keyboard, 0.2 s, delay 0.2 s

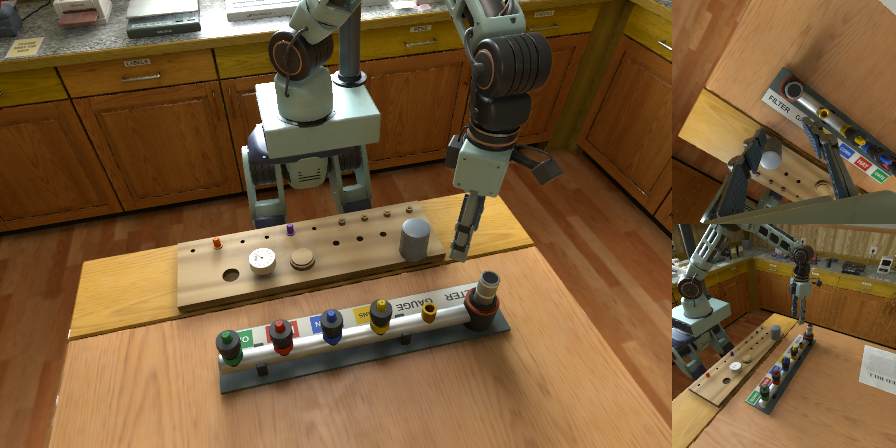R 196 528 498, 0 100 -1, -44 0 -90, 63. Base. Camera 694, -1 71 70, 100 2 0

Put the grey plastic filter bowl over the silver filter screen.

> a19 f15 w31 q20
